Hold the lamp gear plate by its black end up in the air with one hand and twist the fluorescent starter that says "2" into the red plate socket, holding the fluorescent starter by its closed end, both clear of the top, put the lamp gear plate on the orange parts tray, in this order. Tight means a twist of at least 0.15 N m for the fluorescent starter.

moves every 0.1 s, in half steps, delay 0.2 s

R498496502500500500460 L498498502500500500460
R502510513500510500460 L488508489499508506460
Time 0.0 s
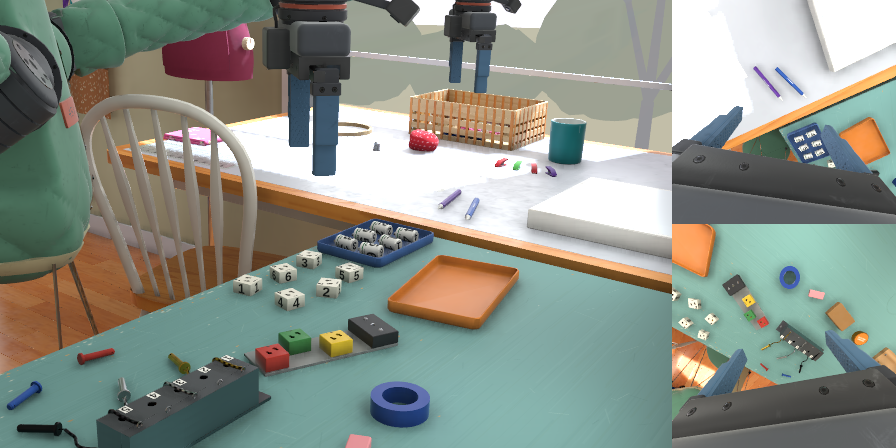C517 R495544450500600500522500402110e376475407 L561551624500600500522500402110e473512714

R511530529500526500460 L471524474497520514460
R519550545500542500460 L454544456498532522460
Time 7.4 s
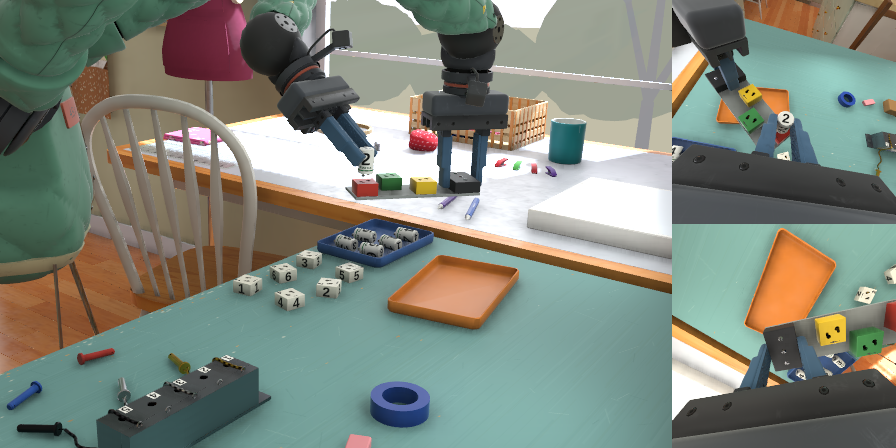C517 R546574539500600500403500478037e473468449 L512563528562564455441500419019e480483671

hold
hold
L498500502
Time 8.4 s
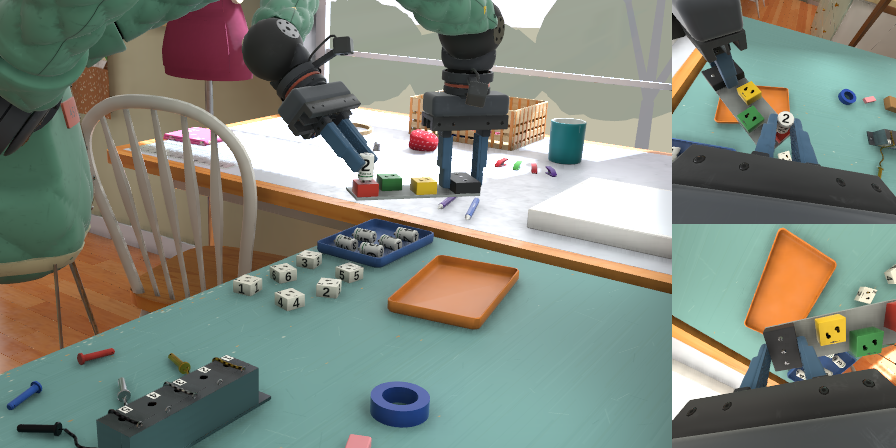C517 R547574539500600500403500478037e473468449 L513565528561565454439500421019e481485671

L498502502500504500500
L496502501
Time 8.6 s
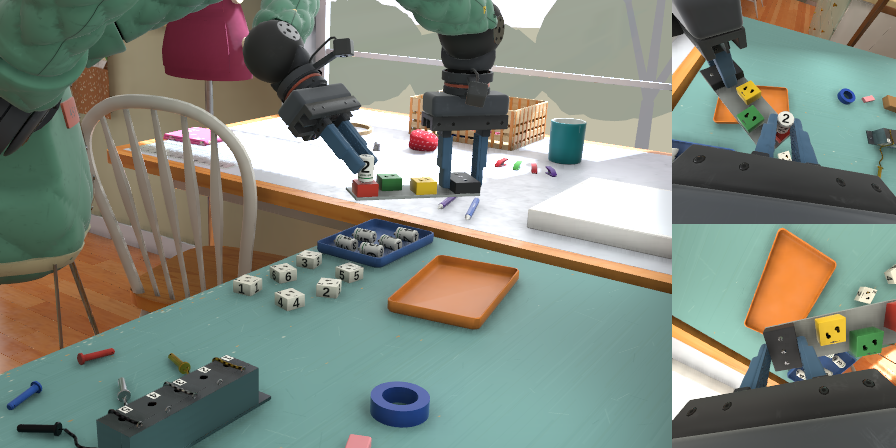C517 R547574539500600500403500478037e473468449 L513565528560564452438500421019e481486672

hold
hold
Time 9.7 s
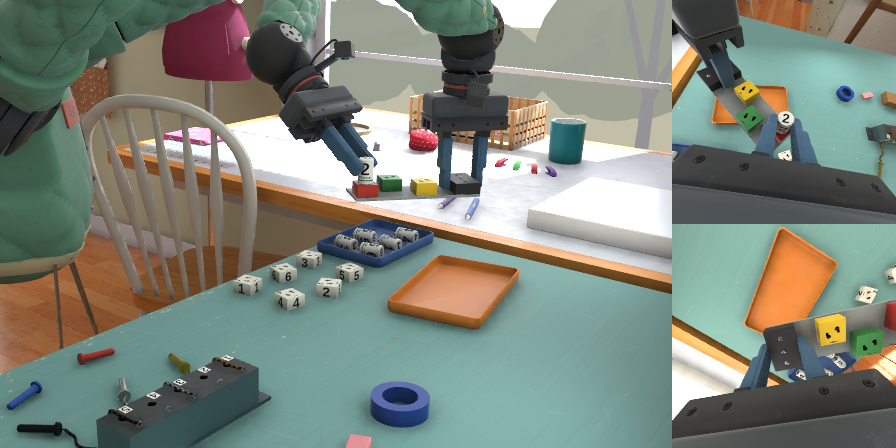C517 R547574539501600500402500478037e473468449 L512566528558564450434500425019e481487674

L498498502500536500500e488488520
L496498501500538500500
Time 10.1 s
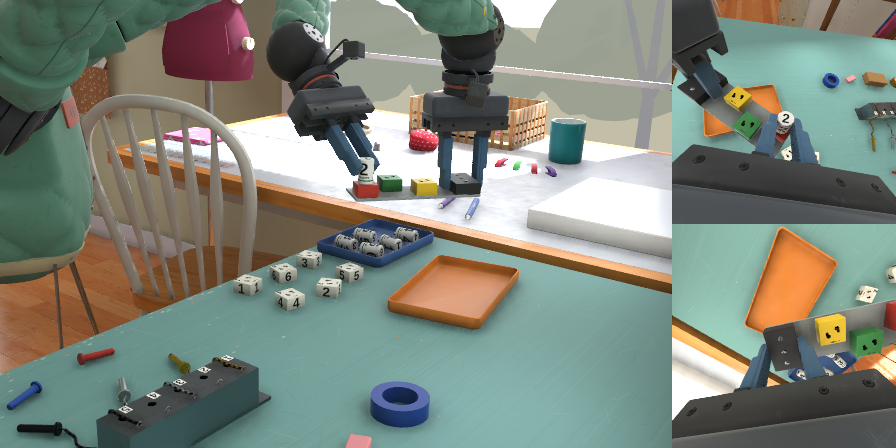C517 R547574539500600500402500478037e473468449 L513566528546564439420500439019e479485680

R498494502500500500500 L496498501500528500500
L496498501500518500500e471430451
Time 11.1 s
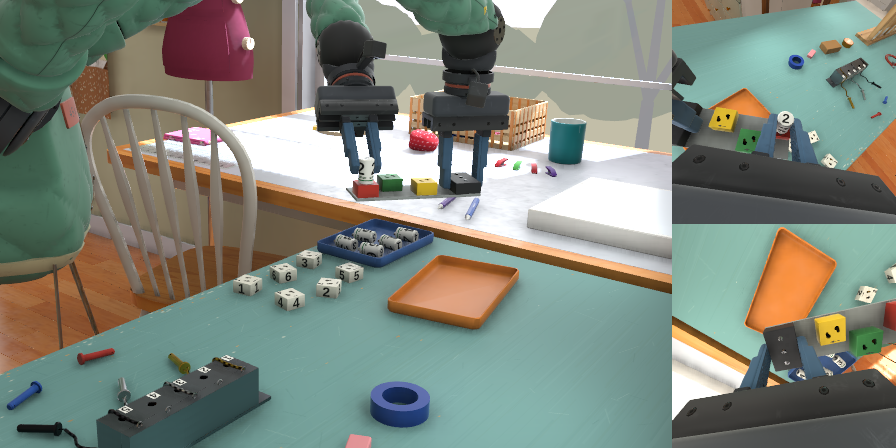C517 R547574539500600500402500478037e474468449 L513566528511565425401500485020e478487685

R494494499 L496496499500514500500
L498496502498510500500
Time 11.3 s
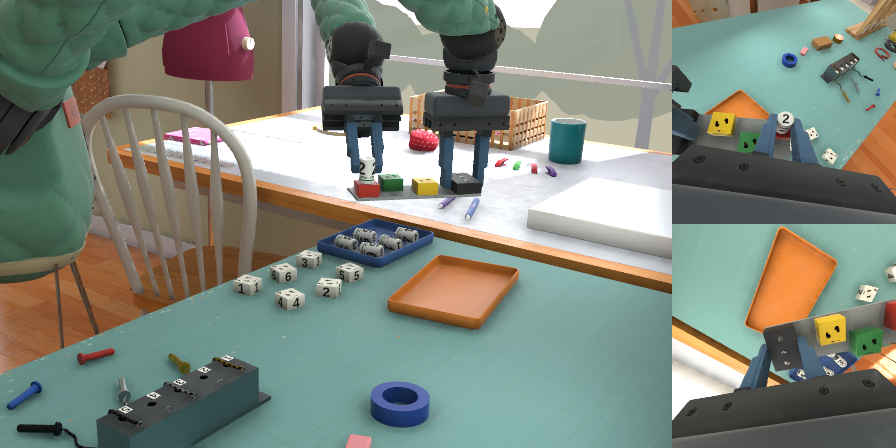C517 R547574539500600499402500479037e473467449 L513566528505564424400500493020e481497688

hold
hold
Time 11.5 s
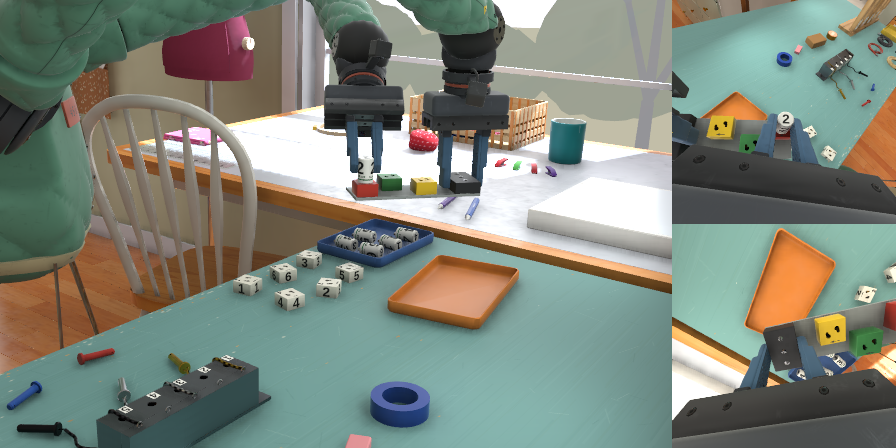C517 R547574539500600500402500479037e473467449 L512566528502565424400500497020e482503689

hold
L498498502500502500522
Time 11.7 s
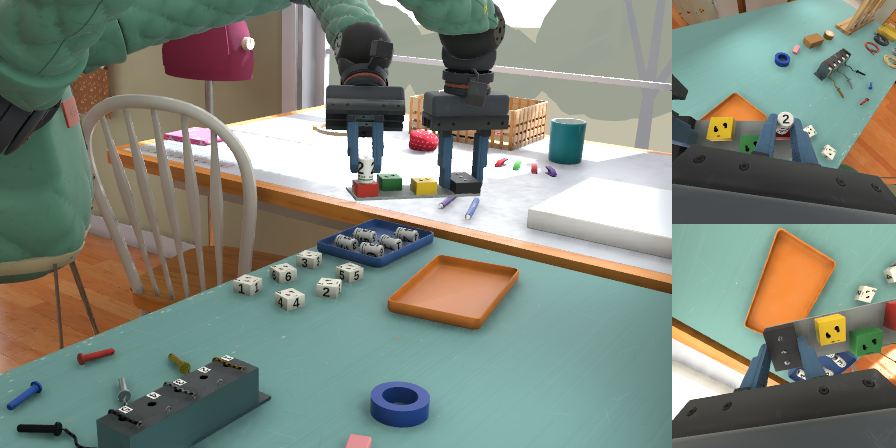C517 R547574539500600499402500479037e473467449 L512566528500564423400500499020e483505690

hold
hold
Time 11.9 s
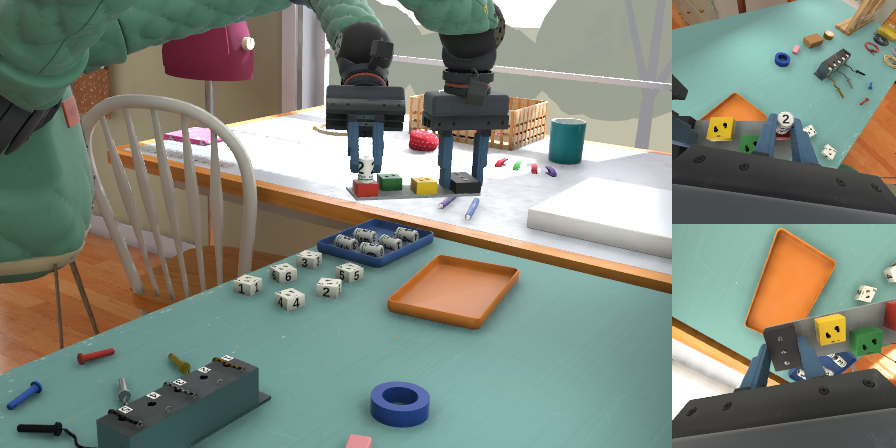C517 R547574539500600499402500479037e473467449 L512566528500564423400500499020e483505690

L498498502500502500500
L498496502
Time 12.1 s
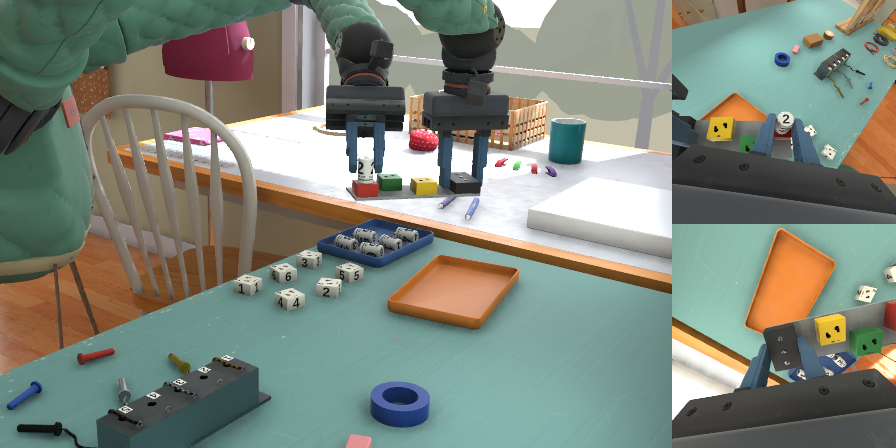C517 R547574539500600500402500479037e473467449 L512566528500564423400500500034e483505690

R498496502 L498488510
L497478524
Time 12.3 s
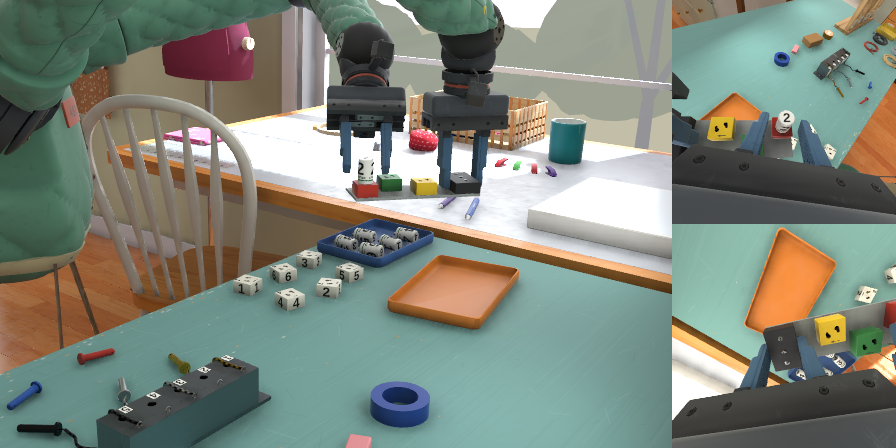C517 R547574539500600500402500478037e473467449 L512566528500564423400499500042e483506691

L495462544e483506542
L493448564
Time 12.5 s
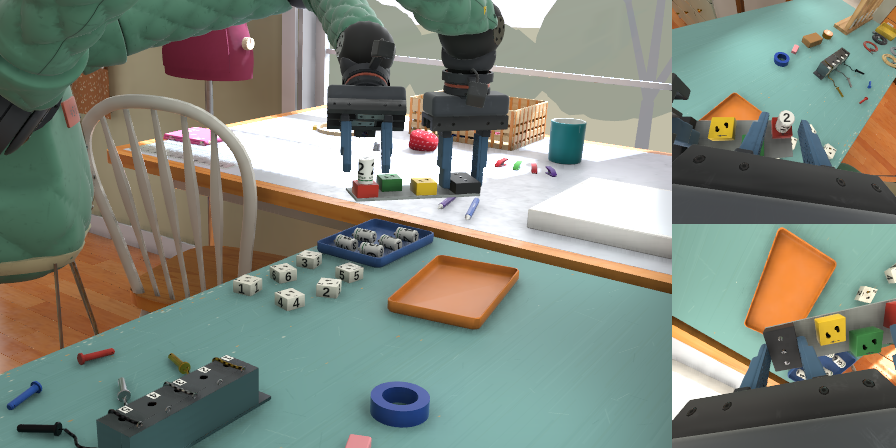C517 R547574539500600500402500478037e473467449 L513565529499564423400499500042e483507691

R498500502500492500500 L483446582
R502506502500480500500 L475450595e456512585
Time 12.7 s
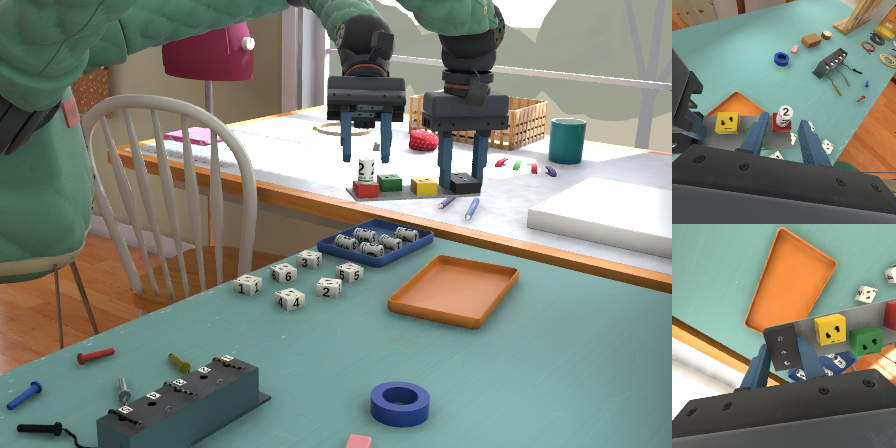C517 R547574539500600500402500478037e473468449 L513562533500564423400500500042e481505696

R505514503500466500500 L463460601e447508591
R507520504500452500500 L455468599e443514590
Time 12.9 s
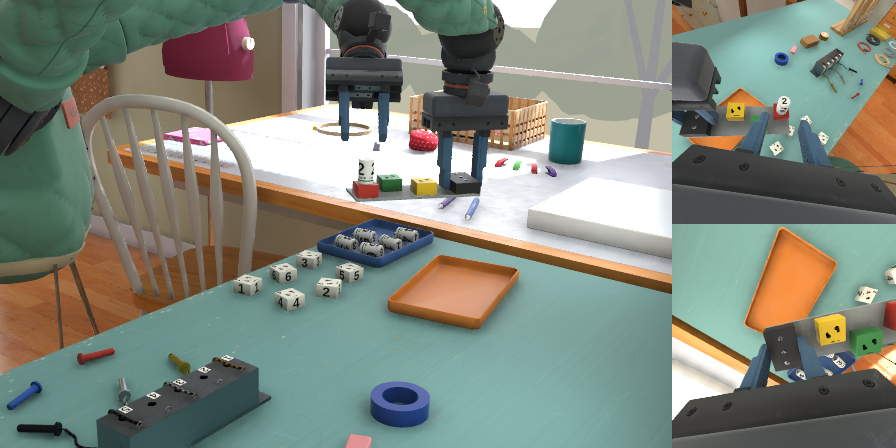C517 R547574539500600500403500476037e473468448 L511556542500564423400500500042e476505704

R509528504498442500500 L450470604e434518593
R511530504498438500500 L451472602
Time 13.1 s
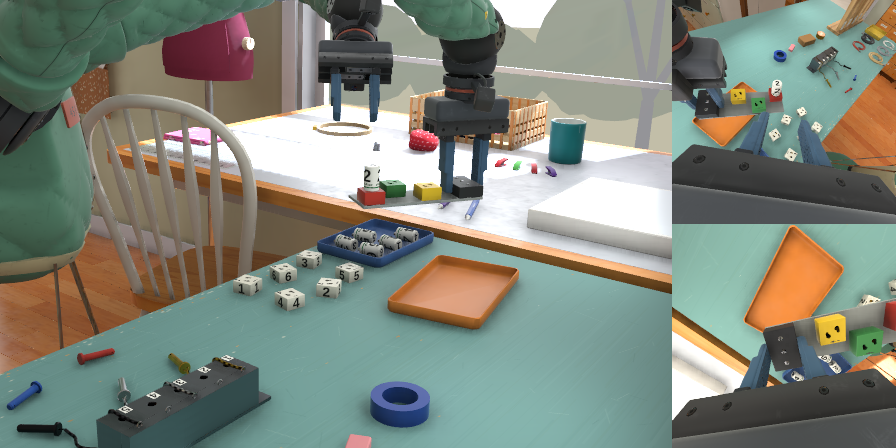C517 R547576539500600500407500464037e475470448 L508551553500564423400500500042e470504715

R511534504500438498500 L451474600
R511542506502440498500 L454476595e432528576
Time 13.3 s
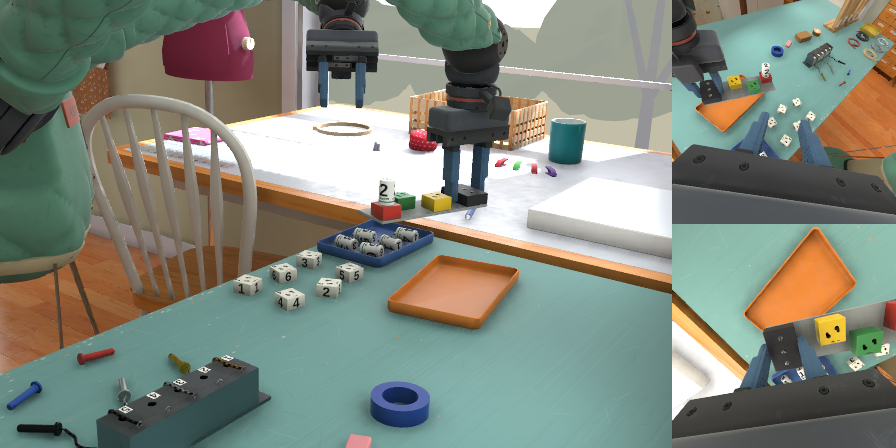C517 R549580540500600500417500444037e477474447 L503548564500564423400500500042e462505725

R507552504500454500500 L459480580e439518559
R504560501500470500500 L466480567e447520550
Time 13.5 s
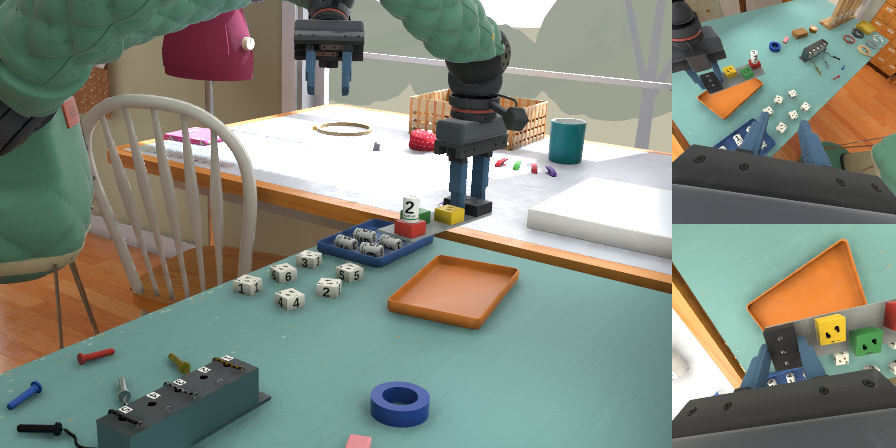C517 R550583540501600500429500430037e479477447 L499546572500564423400500500042e454507735

R502552502500486500500 L473484552
R500538502498494500500 L479490541
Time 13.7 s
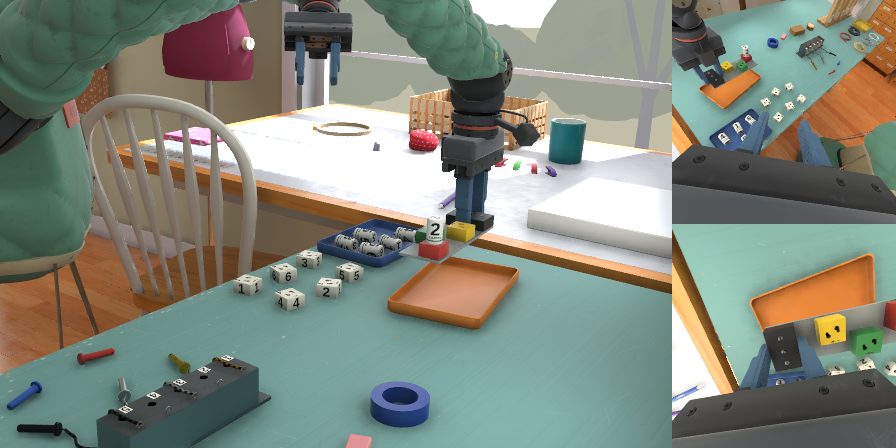C517 R551588540501600501445501416037e482481447 L495544583500564423400500500042e446508743

R498522502 L487492526
hold
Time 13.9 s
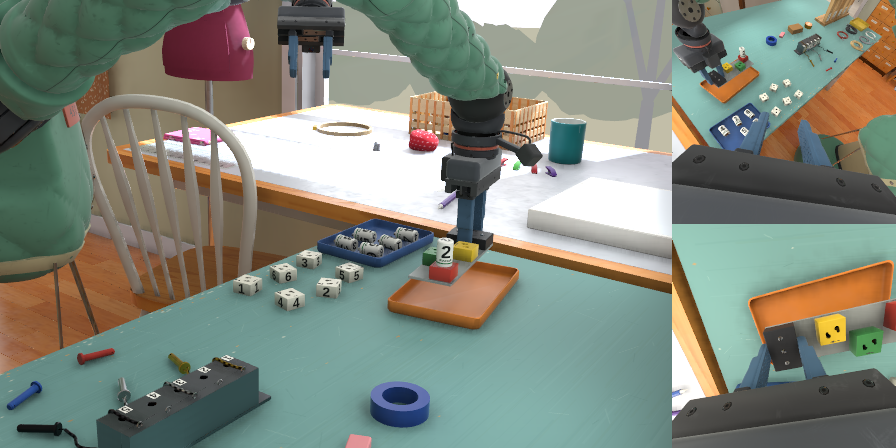C517 R552597540501600501454501411037e485484448 L491542590500564423400500500042e440510748

hold
R498496500500500500500 L498498500
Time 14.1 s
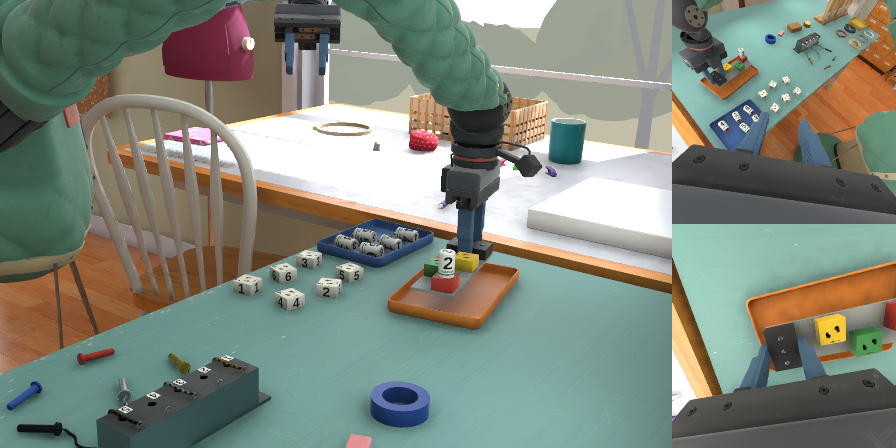C517 R552600541501600500455501411037e486485449 L490541594500564423400500500042e438511750

hold
R500502500
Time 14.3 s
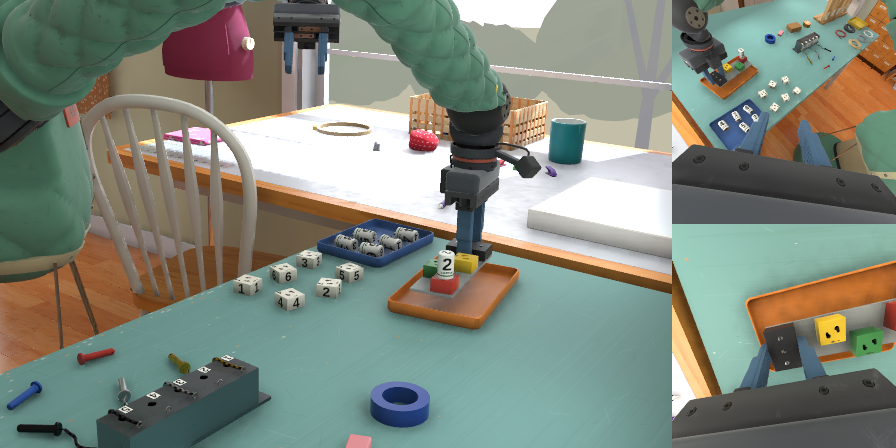C517 R552600541501600500455501411037e486485449 L489541594499564423400500500042e437511750

R500512500500498500500
R500520500
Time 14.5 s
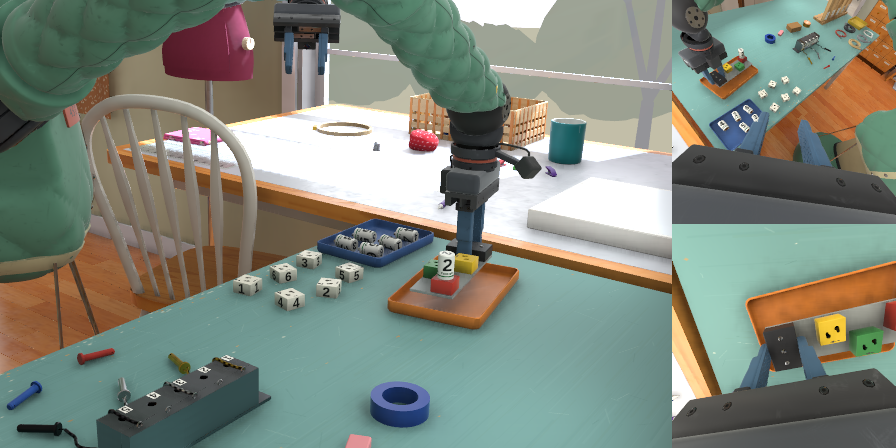C517 R552600541501600501455501411037e486485449 L489541594499564423400500500042e437511750

R500520500
R500518500
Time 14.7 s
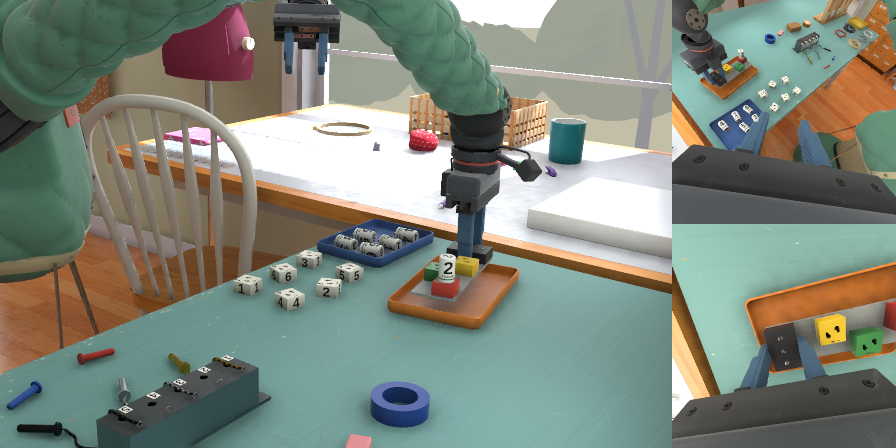C517 R552602541501600501455501411037e487486449 L489541594499564423400500500042e438511750

R498514502
R498510502
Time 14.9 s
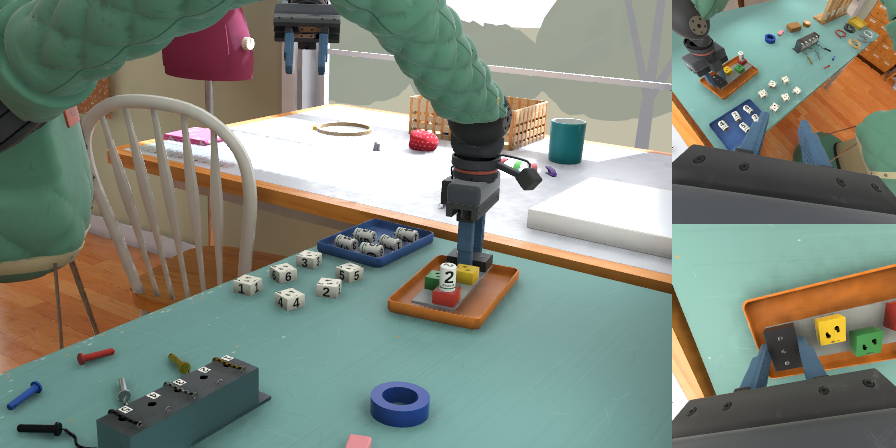C517 R552604541501600501456501410037e488487449 L490541593499564423400500500042e438511750

R498506502
R498502502
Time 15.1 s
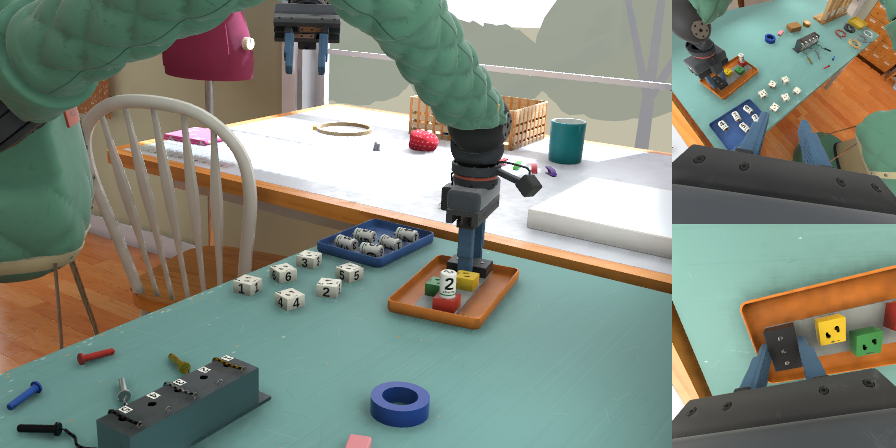C517 R552607541501600501456501410037e488488450 L490541593499564423400500501042e438511750

hold
hold
